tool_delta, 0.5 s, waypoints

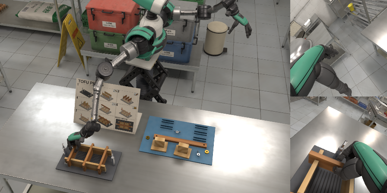R -406 1454 1072, -13 97 -22, -95 -6 29, 1, tips 15 36 124, 17 58 126, 7 45 62, -10 43 56, -22 41 51. L 600 1055 1686, 0 100 0, -93 0 36, 96, tips 15 12 123, 21 -106 124, 4 -106 125, -13 -107 122, -28 -104 102. Base. Camera 2330, 0 69 72, 100 -1 0

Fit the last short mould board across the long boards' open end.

R496499515500500500499t501510497i501490497m500500500r500500500l501499501 L500500500 B500500500
